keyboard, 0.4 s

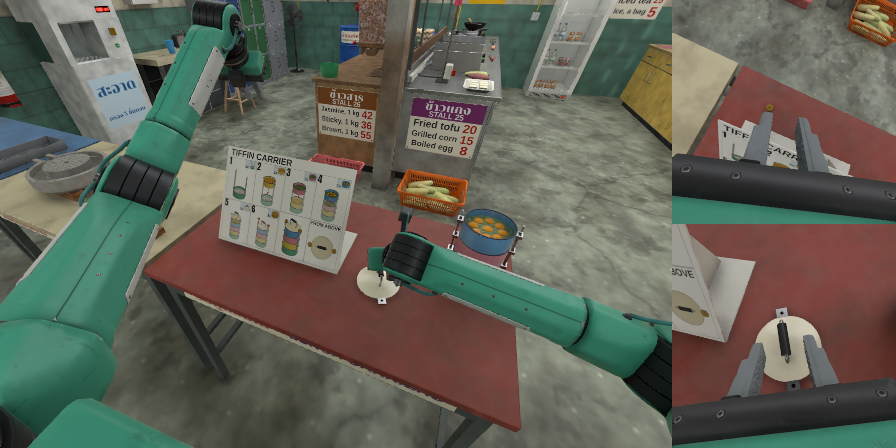R 123 514 491, -1 73 68, 100 0 1, 41. L -220 218 819, 7 80 60, 99 0 -13, 25. Base. Camera 643, 0 63 77, 100 0 0

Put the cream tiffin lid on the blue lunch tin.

R> a4 f40 w31 q1
